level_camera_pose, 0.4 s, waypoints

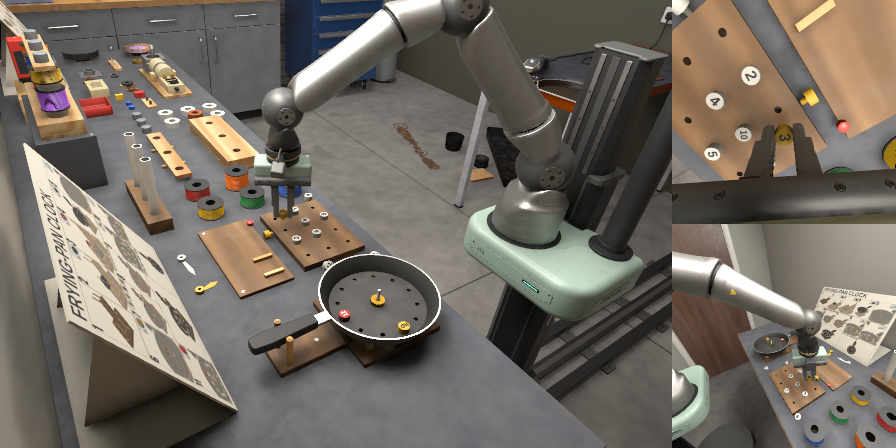R -79 546 823, 0 100 0, -100 0 -8, 17. Camera 600, 3 57 82, 100 -6 0
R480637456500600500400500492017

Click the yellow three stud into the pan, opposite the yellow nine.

R504629425499600500408500461000
